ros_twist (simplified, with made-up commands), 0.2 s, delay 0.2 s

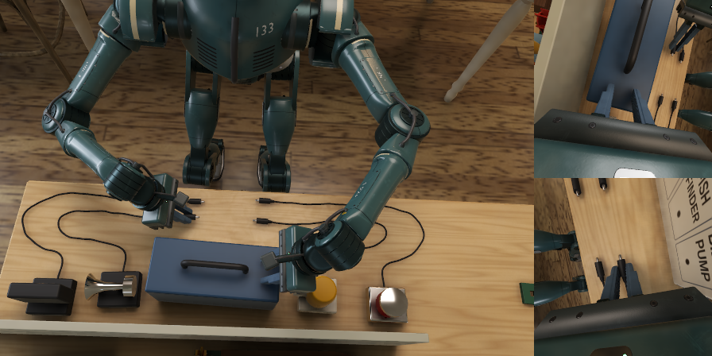R 464 -86 31, -1 46 -89, 100 2 0, 12. L 601 108 155, 4 -48 -88, -100 -7 -1, 31. Base. Camera 767 65 959, -41 3 -91, -6 100 6

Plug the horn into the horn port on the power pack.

right_twist: {linear: {x: 0.002, y: 0.121, z: 0.075}, angular: {x: -0.01, y: -0.02, z: -0.65}}
right_gripper: {position: 0.000}
left_twist: {linear: {x: 0.000, y: -0.001, z: -0.004}, angular: {x: 0.02, y: 0.00, z: 0.01}}
left_gripper: {position: 0.031}
cmd_vel: {linear: {x: 0.000, y: 0.000}, angular: {z: 0.00}}
